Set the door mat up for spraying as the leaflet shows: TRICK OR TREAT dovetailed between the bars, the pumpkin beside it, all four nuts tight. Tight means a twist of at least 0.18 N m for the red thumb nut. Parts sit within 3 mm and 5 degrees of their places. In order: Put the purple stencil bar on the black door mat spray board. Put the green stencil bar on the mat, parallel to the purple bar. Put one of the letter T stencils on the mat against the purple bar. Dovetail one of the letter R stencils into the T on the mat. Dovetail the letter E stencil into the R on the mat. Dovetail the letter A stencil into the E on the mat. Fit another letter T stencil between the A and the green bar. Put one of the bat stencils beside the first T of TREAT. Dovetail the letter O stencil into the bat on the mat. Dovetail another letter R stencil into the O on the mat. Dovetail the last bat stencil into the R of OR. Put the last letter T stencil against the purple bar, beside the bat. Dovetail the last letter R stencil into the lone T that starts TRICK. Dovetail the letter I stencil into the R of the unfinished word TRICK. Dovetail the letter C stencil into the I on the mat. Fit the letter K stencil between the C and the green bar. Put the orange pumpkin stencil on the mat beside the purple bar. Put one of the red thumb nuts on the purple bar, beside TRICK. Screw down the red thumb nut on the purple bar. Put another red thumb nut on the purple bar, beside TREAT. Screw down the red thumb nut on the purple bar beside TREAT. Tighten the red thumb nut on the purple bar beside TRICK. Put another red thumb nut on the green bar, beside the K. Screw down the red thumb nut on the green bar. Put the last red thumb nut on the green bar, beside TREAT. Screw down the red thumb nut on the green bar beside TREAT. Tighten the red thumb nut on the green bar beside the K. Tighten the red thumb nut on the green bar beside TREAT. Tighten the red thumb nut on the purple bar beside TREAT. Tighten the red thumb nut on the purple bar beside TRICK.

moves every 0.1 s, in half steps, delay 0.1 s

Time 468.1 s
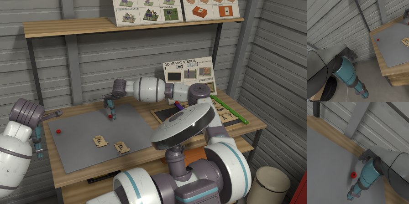C532 R442738604500600500453500588119t521486652i530630653m505627654e569680561 L389677447500600500566500425119t521514652i530370654m506370654e379700347

hold
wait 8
R500502500500504500500t500506501i500496501m500498500
R500506500502508499500t500510501i500493501m500495500
R499508498502508499500t500512501i500490501m500491500
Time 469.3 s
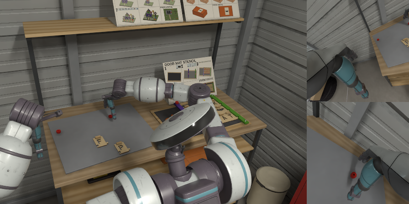C532 R442739604500600500454500589119t521487652i530629654m505629654e569680561 L389677447500600500566500425119t521514652i530370654m506370654e379700347

R499506498500508500500t500511500i500490500m500490500
R500504500t500511500i500490500m500489500
Rt500511500i500490499m500489500
Rt500511500i500490500m500489500
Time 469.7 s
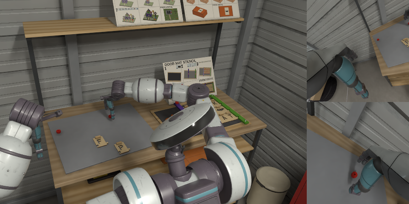C532 R442740603500600500459500591094t521502653i530615655m505618654e568680561 L389677447500600500566500425119t521514652i530370654m506370654e379700347

Rt500511500i500489500m500489500
Rt500511500i500489500m500489500
Rt500511500i500489500m500489500
Rt500509500i500489500m500489500
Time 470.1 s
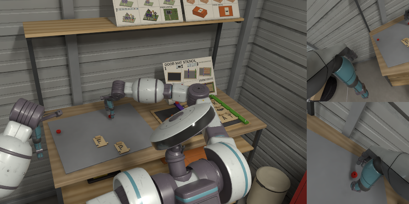C532 R442740603500600500459500591066t521516653i530602654m505604654e568680561 L389677447500600500566500425119t521514652i530370654m506370654e379700347

Rt500509500i500489500m500489500
Rt500508500i500490500m500489500
Rt500506500i500495500m500496500
Rt500502500i500497500m500496500
